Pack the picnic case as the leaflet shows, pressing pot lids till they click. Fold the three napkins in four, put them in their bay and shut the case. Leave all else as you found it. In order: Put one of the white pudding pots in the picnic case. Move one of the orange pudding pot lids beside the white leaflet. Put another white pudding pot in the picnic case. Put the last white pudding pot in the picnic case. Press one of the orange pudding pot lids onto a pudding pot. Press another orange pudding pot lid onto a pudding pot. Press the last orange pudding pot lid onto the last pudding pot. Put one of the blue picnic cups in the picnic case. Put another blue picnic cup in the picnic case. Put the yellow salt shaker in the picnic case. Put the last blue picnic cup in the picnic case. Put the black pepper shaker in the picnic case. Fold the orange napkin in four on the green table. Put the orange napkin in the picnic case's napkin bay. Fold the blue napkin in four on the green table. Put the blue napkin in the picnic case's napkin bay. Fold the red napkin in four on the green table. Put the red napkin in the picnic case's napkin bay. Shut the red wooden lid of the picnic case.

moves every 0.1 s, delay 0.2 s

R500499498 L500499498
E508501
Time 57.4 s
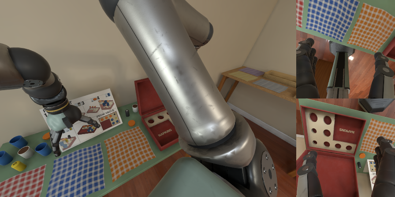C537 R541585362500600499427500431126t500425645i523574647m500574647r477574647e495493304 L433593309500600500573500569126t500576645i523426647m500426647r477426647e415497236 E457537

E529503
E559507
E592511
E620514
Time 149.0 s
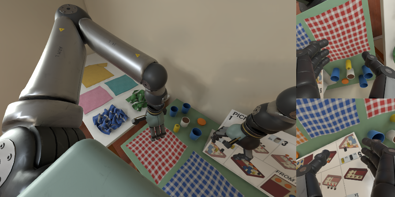C546 R585620289500600500450500587070t500455645i523543647m500543647r477542647e625517235 L508620312500600500466500594073t500546645i523456647m500455647r477455647e446520341 E532546

hold
hold
R498500504500502500500t500501500i500499500m500499500
R495501512500505500500
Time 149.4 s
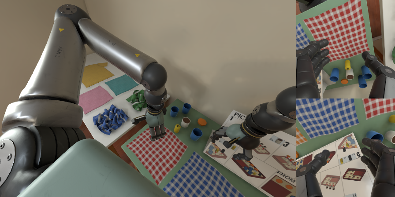C546 R586620289500600500450500587070t500455645i523543647m500543647r477542647e626517234 L508620312500600500466500594073t500546645i523456647m500455647r477455647e447520341 E532546

R492502520500508500500
R490503525500510500500
R488503531500512500500
R486504535501514500500
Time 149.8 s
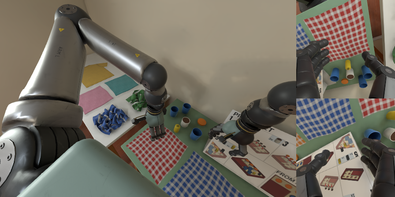C546 R583621296500600500459500591069t500456645i523542647m500542647r477542647e622519242 L508620312500600500466500594073t500546645i523456647m500455647r477455647e446520341 E532546

R485504538501516500500
R485505538500516500500e477508532
R485505539501516501500e474507531
R486505538501515500500e475511529
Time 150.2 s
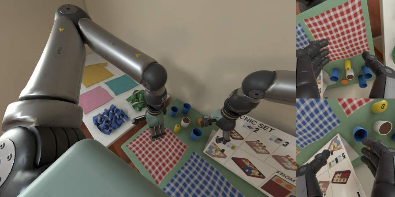C546 R577623312500600499480501598069t500456645i523542647m500542647r477542647e613522256 L508620312500600500466500594073t500546645i523456647m500455647r477455647e446520341 E532546

R486506538501516500500e473516530
R486508537501516500500e471516528
R490514534501514500500
R492520529501512500500
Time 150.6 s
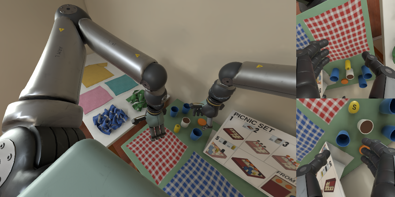C546 R571626329500600499504501600069t500456645i523542647m500542647r477542647e601528268 L508620312500600500466500594073t500546645i523456647m500455647r477455647e447520341 E532546

R495522523501509500500
R497520516501507500500
R499515510501505500500
R499510506501503500500
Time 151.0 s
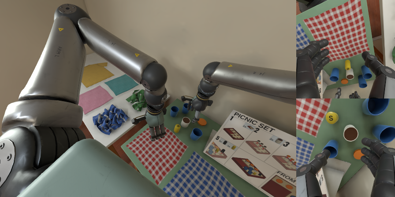C546 R568635342500600500521500598069t500456645i523542647m500542647r477542647e592537276 L508620312500600500466500594073t500546645i523456647m500455647r477455647e447519340 E532546

R499504503500502500500
hold
hold
hold
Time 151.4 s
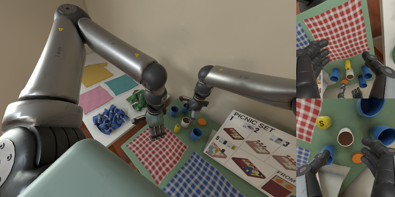C546 R567639345500600499525501597069t500456645i523542647m500542647r477542647e589539278 L508620312500600500466500594073t500546645i523456647m500455647r477455647e446519340 E532546

hold
hold
R501499498
hold
R501499498
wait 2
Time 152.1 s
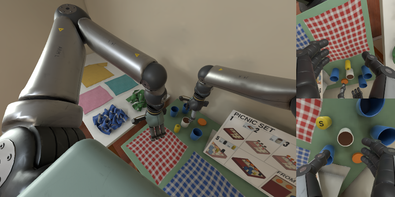C546 R567639345500600500525500597069t500456645i523542647m500542647r477542647e589539278 L508620312500600500466500594073t500546645i523456647m500455647r477455647e447520340 E532546

hold
R499504499
R497510499
R496515500
R496518500
R497517499
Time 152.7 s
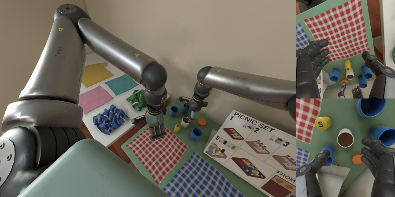C546 R566642345500600500525500597069t500456645i523542647m500542647r477542647e588542279 L508620312500600500466500594073t500546645i523456647m500455647r477455647e446520341 E532546

R499514499
R500513499
R500514498e497508503
R500514498
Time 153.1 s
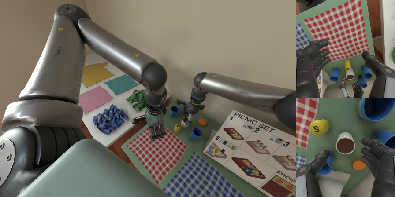C546 R565649346500600500525500597069t500456645i523542647m500542647r477542647e587547280 L508620312500600500466500594073t500546645i523456647m500455647r477455647e447519340 E532546

R500513498
R500512498
R500508499
R500504499
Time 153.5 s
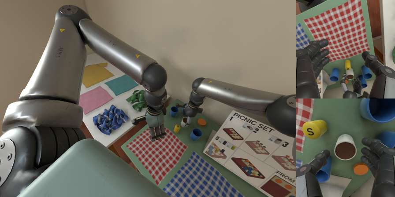C546 R565656345500600499525501597069t500456645i523542647m500542647r477542647e585551281 L508621312500600500466500594073t500546645i523456647m500455647r477455647e447520341 E532546

hold
hold
hold
R501499498t500504500i500496500m500496500r500496500
